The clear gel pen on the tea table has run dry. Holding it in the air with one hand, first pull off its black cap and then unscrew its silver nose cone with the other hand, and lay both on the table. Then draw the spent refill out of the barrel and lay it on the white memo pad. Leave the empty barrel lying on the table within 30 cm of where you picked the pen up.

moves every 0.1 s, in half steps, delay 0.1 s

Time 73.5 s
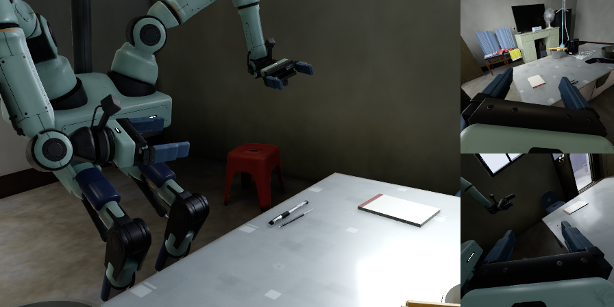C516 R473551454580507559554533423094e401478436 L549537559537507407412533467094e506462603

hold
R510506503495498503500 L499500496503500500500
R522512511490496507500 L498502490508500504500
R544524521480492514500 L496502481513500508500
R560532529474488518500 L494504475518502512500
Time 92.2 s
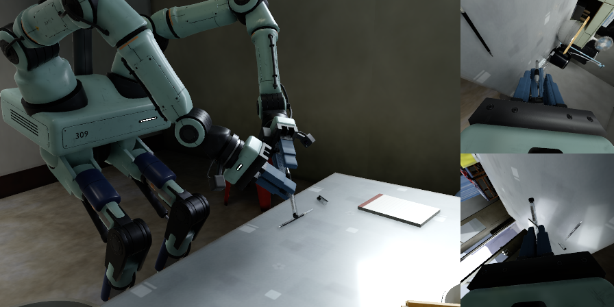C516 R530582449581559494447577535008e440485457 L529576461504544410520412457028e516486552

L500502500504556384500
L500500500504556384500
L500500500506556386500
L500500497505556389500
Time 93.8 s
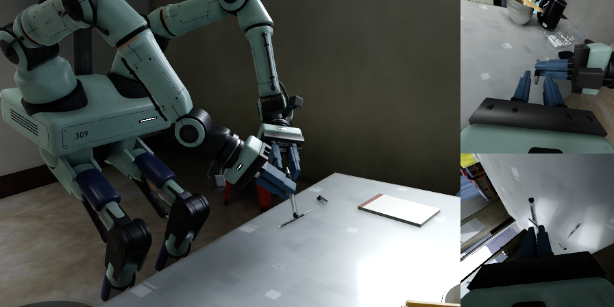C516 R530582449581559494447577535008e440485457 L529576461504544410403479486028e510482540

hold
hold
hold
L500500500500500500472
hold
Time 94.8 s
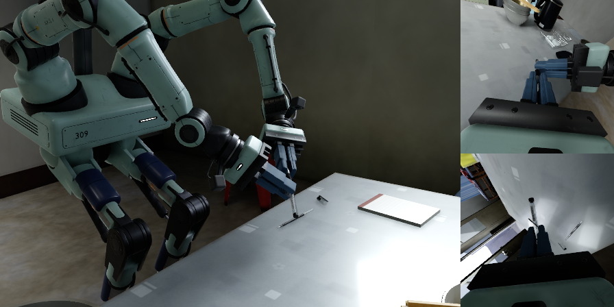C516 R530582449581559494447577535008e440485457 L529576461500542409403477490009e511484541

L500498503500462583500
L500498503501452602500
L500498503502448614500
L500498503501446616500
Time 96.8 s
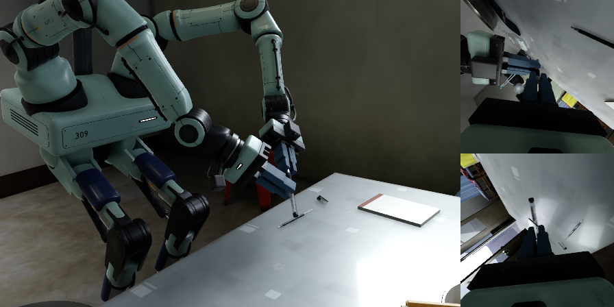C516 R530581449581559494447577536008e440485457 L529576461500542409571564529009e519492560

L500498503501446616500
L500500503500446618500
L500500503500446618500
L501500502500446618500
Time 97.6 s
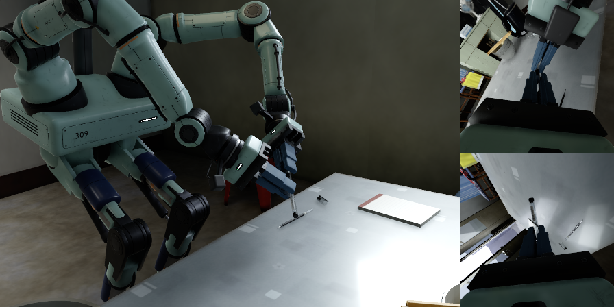C516 R530581449581559494447577536008e440485457 L529576461500542409428563529009e521498567

L500500503500476552500
L500500503500488524500
hold
hold
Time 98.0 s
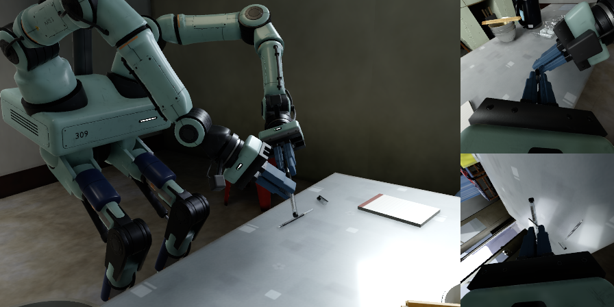C516 R530581449581559494447577536008e440485457 L529576461500542409406530514009e521500569

hold
L501500502499500498510
L501500502499500498509
hold
hold
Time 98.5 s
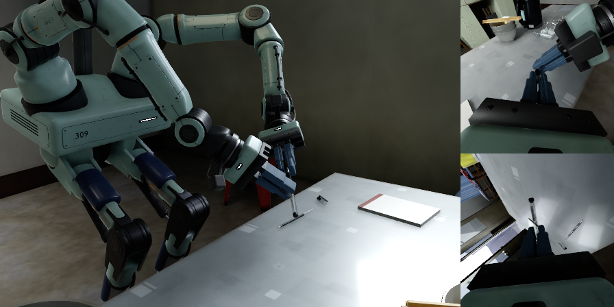C516 R530581449581559494447577536008e440485457 L529576461500542409405529513009e521500569

hold
hold
hold
hold
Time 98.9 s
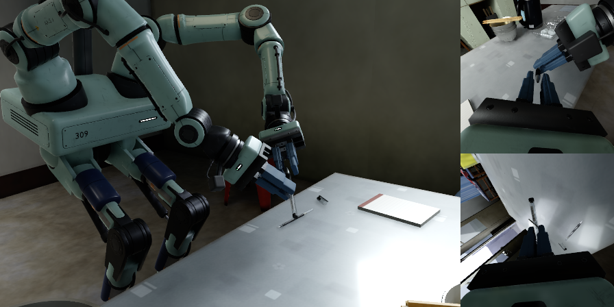C516 R530582449581559494447577536008e440485457 L529575462500541409405529513018e521500569

L500500500500508486500
L499500498500520461500
L499500498499532430500
L500500500499544405500
L500500500499550388500
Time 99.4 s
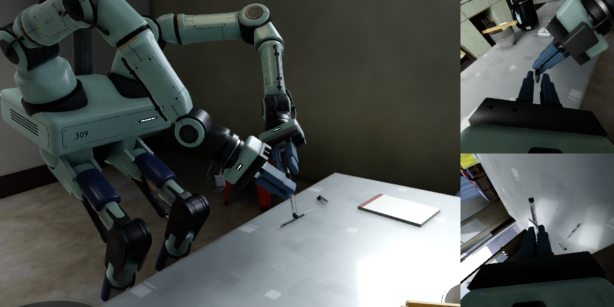C516 R530582449581559494447577536008e440485457 L529575462500541409411542519018e521499568

L500500500499554381500
L500500500499554381500
L500502500499554381500
L500500500499556381500
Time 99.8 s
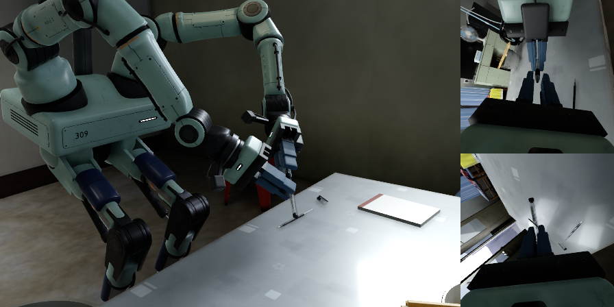C516 R530582449581559494447577536008e440485457 L529576462500541409475588540018e520496565

L499500498499556381500
L500498500498554379500
L499500498498554379500
L500502500498554379500
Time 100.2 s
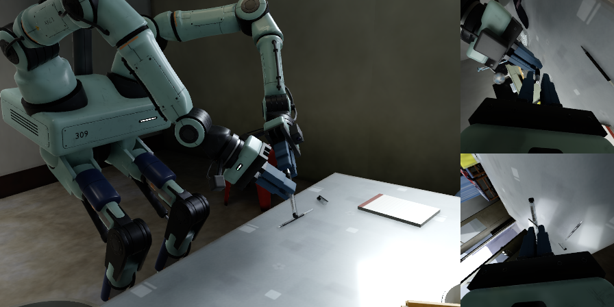C516 R530582449581559494447577536008e440485457 L529575461500541409553577535018e519493561

L500500500501554380500
L500500500501554380500
L500500500499554381500
L499500498499556381500
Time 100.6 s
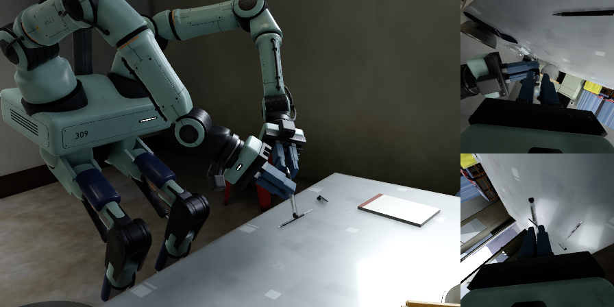C516 R530582449581559494447577536008e440485457 L529575462500542409598518508018e518490557

L502500499499556381500
L502500499498554379500
L500500500498554379500
L500500500498554379500
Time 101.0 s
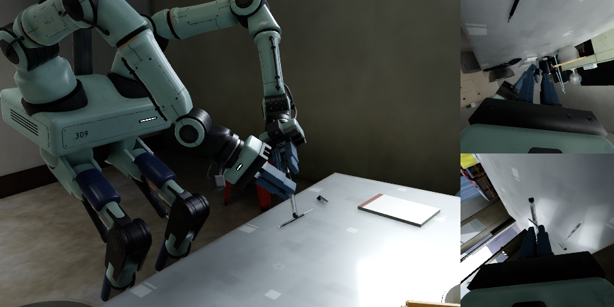C516 R530582449581559494447577536008e440485457 L529576461500542409582448476018e517488553

L500500500499554381500
L500500500499554381500
L500500500499554381500
L499500498499554381500
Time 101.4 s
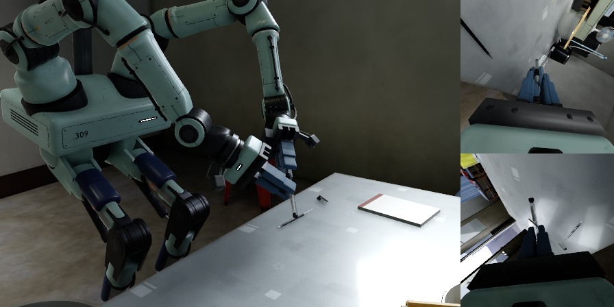C516 R530582449581559494447577536008e440485457 L529576461500541409515410459018e515486549

L499500498499554381500
L500502500498556379500
L500500500498556379500
L500500500499552388500
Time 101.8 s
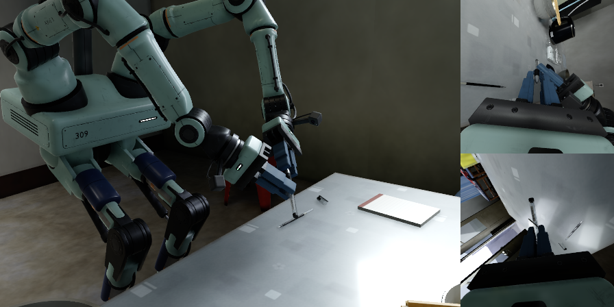C516 R530582449581559494447577536008e440485457 L529576461500541409438428467018e513484545

L500500500500544402500
L500500500499532430500
L500500500500518461500
L502500499500506486500
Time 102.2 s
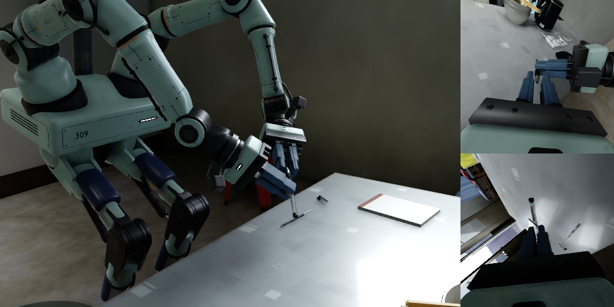C516 R530582449581559494447577536008e440485457 L529576461500542409404475489018e511483541

hold
hold
hold
L500500500500500500482
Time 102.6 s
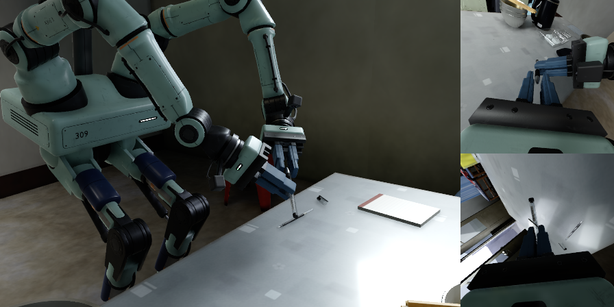C516 R530582449581559494447577536008e440485457 L529576461500542409401486494018e510483541

hold
hold
hold
L498500501500494514500
L498500501500482539500
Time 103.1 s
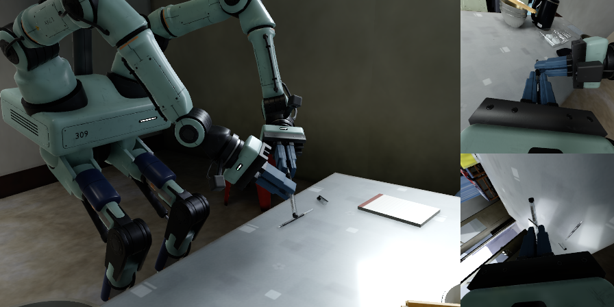C516 R530582449581559494447577536008e440485457 L529576461500542409401486494009e510483541

L500500503501468570500
L500500503500456598500
L500498503501450612500
L500498503502446618500
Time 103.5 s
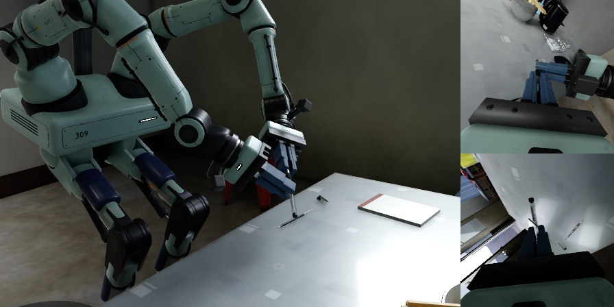C516 R529582449581559494447577536008e440485457 L529576461500542409410460482009e512484543

L500498503501446619500
L500498503501446619500
L500500503501446619500
L498498501502446621500
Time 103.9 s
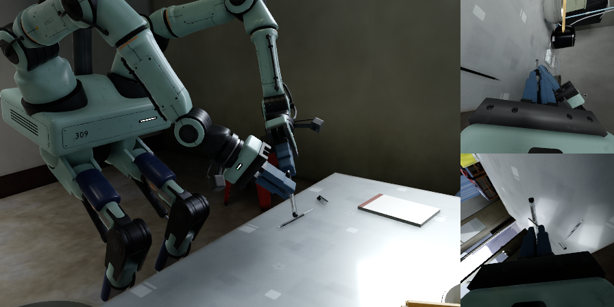C516 R530581449581559494447577536008e440485456 L529576462500542409478411460009e514485547

L498498501502444621500e513510530
L498498501501444619500
L498498501499446620500
L498500501499446620500
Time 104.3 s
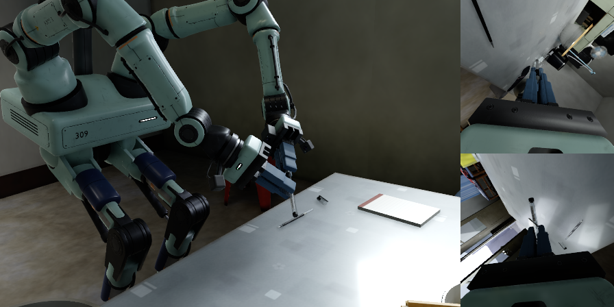C516 R530581449581558494447577536008e440485456 L529576462500542409547420463009e516487552

L498498501499446620500
L500498503501446619500
L500498503501446619500
L498498501501446619500
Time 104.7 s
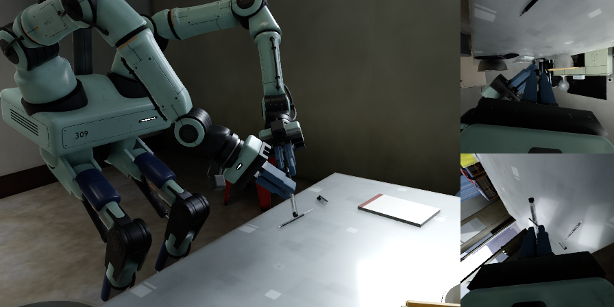C516 R530581449581558494447577536008e440485456 L529576462500542409599485493009e518489556

L500498500501444619500
L500498500499444620500
L501498502499444620500
L501498502499446620500
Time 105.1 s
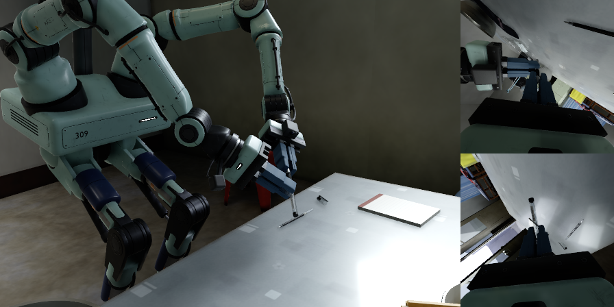C516 R530581449581558494447577536008e440485456 L529575462500542409580554525009e519491559

L501498502501446619500
L501500502501446619500
L500500503501444619500
L501500502499444620500
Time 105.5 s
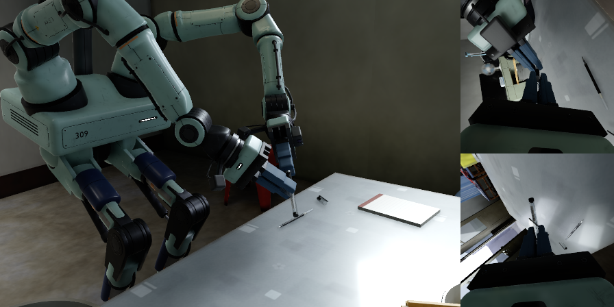C516 R530581449581558494447577536008e440485457 L529575462500542409522589541009e520494563

L501498502500444622500
L501500502500446622500
L502500503501448612500
L501500504502454597500
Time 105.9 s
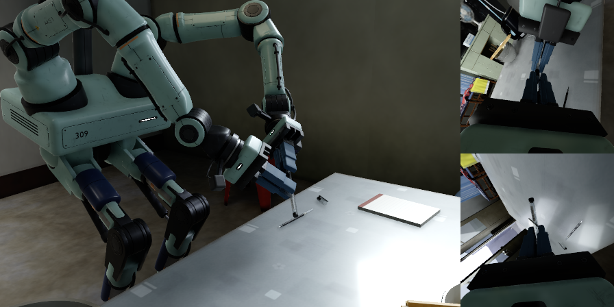C516 R530581449581559494447577536008e440485457 L529575462500542409435569532009e521497567

L501500504501466570500
L500500503500482539500
hold
hold
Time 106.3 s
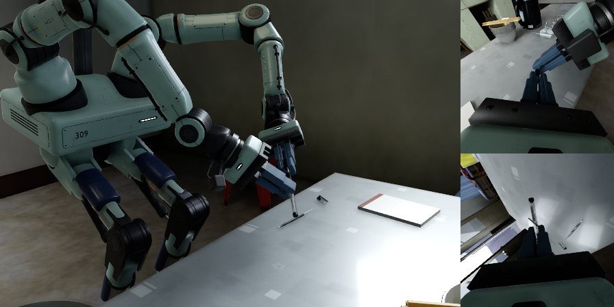C516 R530582449581559494447577536008e440485457 L529575462500541409406530514009e521499569

hold
L501500502500500500510
L501500502500500500509
hold
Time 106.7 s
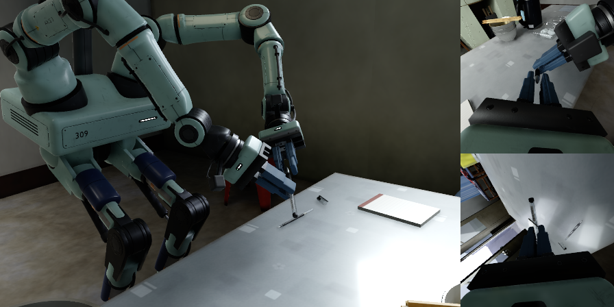C516 R529582449581559494447577536008e440485457 L529575462500542409405529513018e521499569

hold
L500500500500508486500
L500500500500518461500
L500500500499532430500
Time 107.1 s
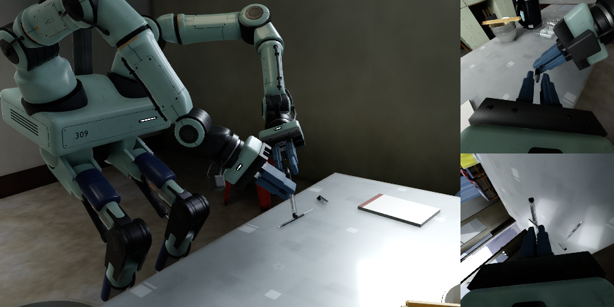C516 R530582449581559494447577536008e440485457 L529575462500542409406530514018e521499569

L499500498498544403500
L500500500499550388500
L499500498500554382500
L500500500499554381500
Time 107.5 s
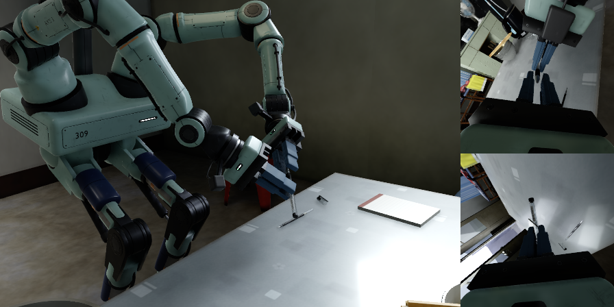C516 R530582449581559494447577536008e440485457 L529575462500541409447577535018e521497567

L499500498499556381500
L500500500499554381500
L500500500499554381500
L500502500499554381500
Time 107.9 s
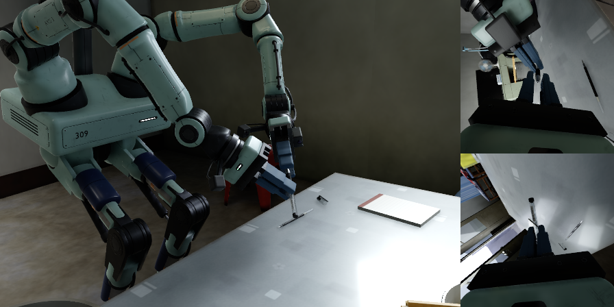C516 R530582449581559494447577536008e440485457 L529575462500541409524588540018e520494563

L500500500499554381500
L500500500499554381500
L500500500499554381500
L499500498499554381500
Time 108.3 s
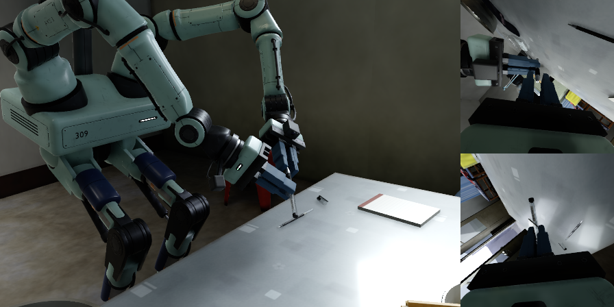C516 R530582449581559494447577536008e440485457 L529575462500542409587545521018e519491559

L502500499499554381500
L500500500499554381500
L500502500499554381500
L500500500499554381500
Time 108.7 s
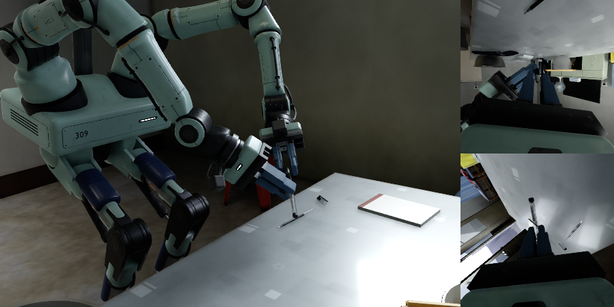C516 R530582449581559494447577536008e440485457 L529575462500541409596474488018e517489555

L499500498499554381500
L502500499499554381500
L500500500499554381500e493494483
L500500500499550388500
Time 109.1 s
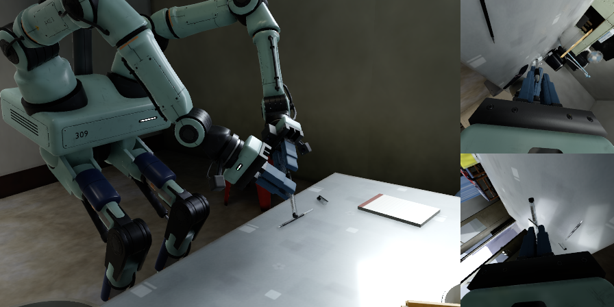C516 R530582449581559494447577536008e440485457 L529576462500541409546419463018e516487551

L500500500500544402500
L499500498499532430500
L502500499501518463500
L500500500
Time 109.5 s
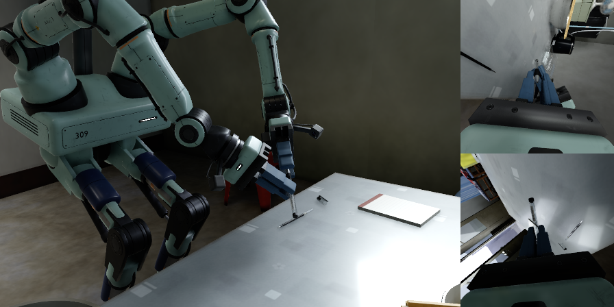C516 R530582449581559494447577536008e440485457 L529575462500541409486410459018e514486548

hold
L500500500500500500500
hold
L500500500500500500482
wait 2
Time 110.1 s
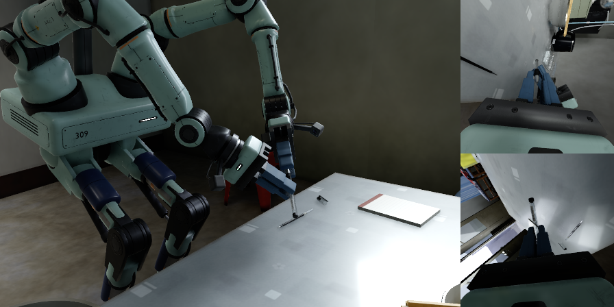C516 R530582449581559494447577536008e440485457 L529575462500542409483410459018e514485548

hold
L500500500499494513500
L500500500500482539500
L501500502501468570500
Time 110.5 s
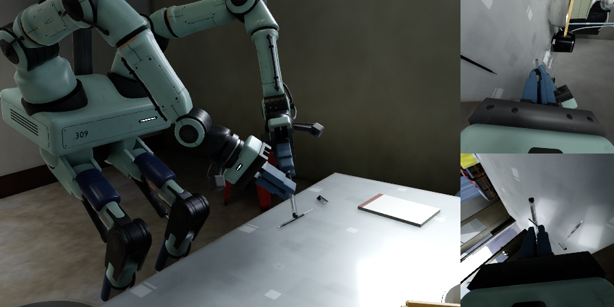C516 R530582449581559494447577536008e440485457 L529576462500542409488410459009e514485548

L500498503501456595500
L500498503501450609500
L500498503501446616500
L500498503501446619500
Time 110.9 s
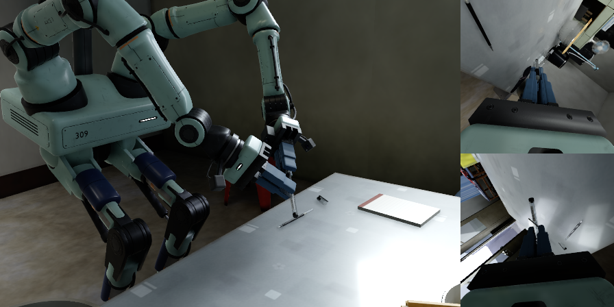C516 R530581449581559494447577536008e440485457 L529575462500542409549421464009e516486551

L500498503501446619500
L500498503501446619500
L500498503501446619500
L500500503501446619500
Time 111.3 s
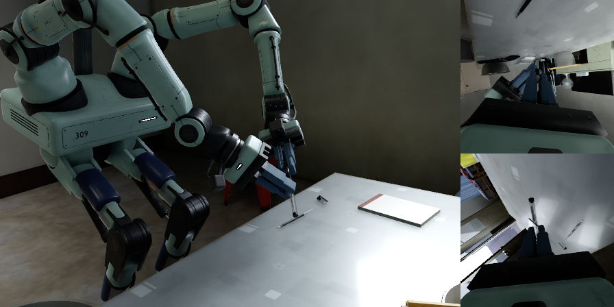C516 R530581449581559494447577536008e440485456 L529575462500542409597477490009e517488555

L500500503501446619500
L500500500501446619500
L501498502501446619500
L501498502501444619500
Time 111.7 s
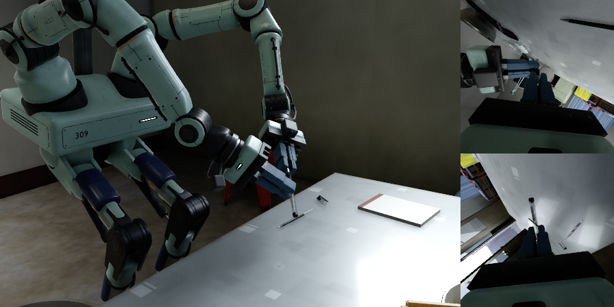C516 R530581449581559494447577536008e440485457 L529575462500542409590540518009e519490558

L500498503501444619500
L500500503501444619500
L500500503498446619500
L500500503498446619500
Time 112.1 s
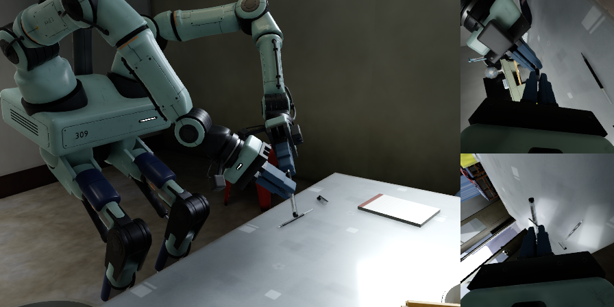C516 R530581449581559494447577536008e440485457 L529575462500542409520589541009e520493562

L501498502501446619500
L501498502501446619500
L501498502501446619500e505520528
L500500503499448610500
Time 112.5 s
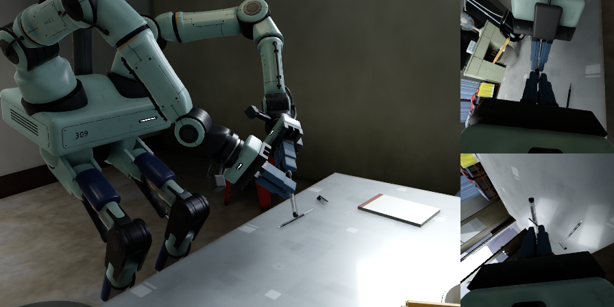C516 R530581449581558494447577536008e440485457 L529575462500542409443575535009e521496566

L500500503500454598500
L498500501501468570500
L500500500500482539500
hold
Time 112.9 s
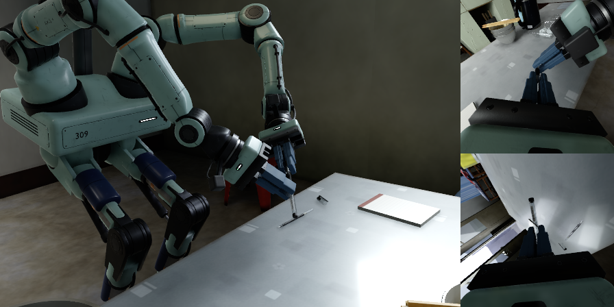C516 R530582449581559494447577536008e440485457 L529575462500542409406532515009e521499569

hold
hold
L500492517
L501484536500500500500
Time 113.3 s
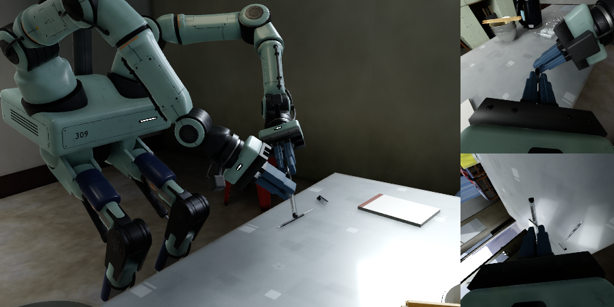C516 R530582449581559494447577536008e440485457 L529575462500542409405529513009e521499570

L512488548503492505500
L525500546509484509500
L544520535515472514500
L552538512517466517500
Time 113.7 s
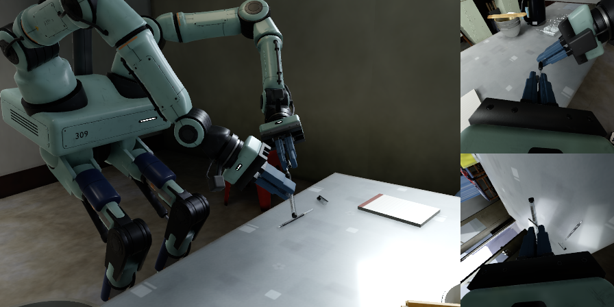C516 R529582449581559494447577536008e440485456 L531574469503544410404527510009e521495574

L557548497518464519500
L557552494518462519500
L558550496520462518500
L558550499520462518500
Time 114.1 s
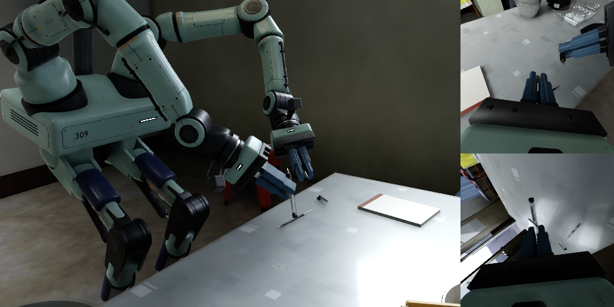C516 R530582449581559494447577536008e440485457 L542583470517555418402514489009e521495569

L558550499521462519500
L556552500521462519500
L555550498521460519500
L553550499520462518500
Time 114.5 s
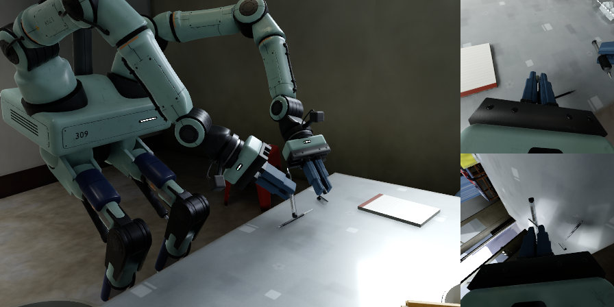C516 R530582449581559494447577536008e440485457 L551590470526566429405506470009e519494556

L545552498516468516500
L534554500511476512500
L519548499507484507500
L508536501
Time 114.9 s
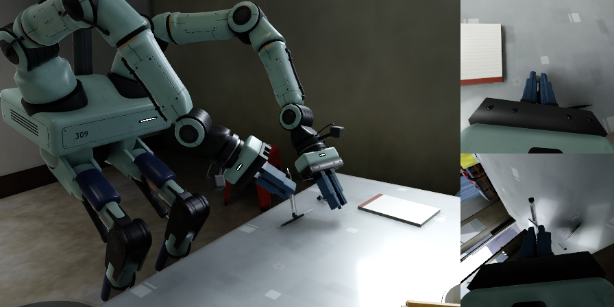C516 R530582449581559494447577536008e440485457 L559601469532576443413500451009e515498544

L502518499
hold
L500502500
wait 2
L498500501500500500519
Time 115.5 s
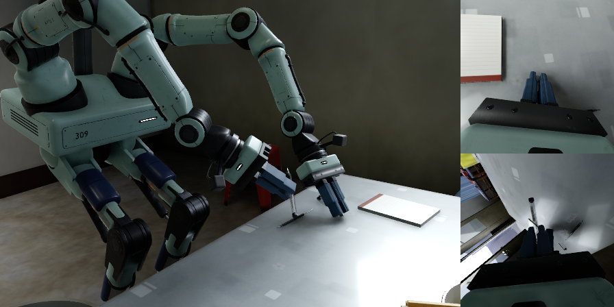C516 R530582449581559494447577536008e440485457 L560604469533577445414500449009e514502542

hold
hold
hold
L500490500
